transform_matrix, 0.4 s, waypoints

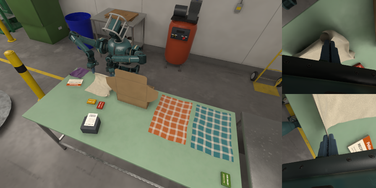R 396 -127 915, 9 0 -100, 100 0 9, 2. L 396 81 915, 11 0 -99, 67 74 7, 2. Base. Camera 1314 737 1857, -64 -23 -74, -36 93 2
right matrix: 0.003 0.996 0.095 0.396 1.000 -0.003 0.002 -0.127 0.003 0.095 -0.996 0.915; gripper: 0.002
left matrix: -0.733 0.672 0.105 0.396 0.676 0.737 -0.001 0.081 -0.078 0.071 -0.994 0.915; gripper: 0.002
base: 0.000 0.000 0.000

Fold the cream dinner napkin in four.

right matrix: 0.011 0.999 0.031 0.358 1.000 -0.011 -0.006 -0.128 -0.005 0.031 -1.000 0.870; gripper: 0.001
left matrix: -0.692 0.721 0.037 0.357 0.721 0.693 0.005 0.082 -0.022 0.030 -0.999 0.870
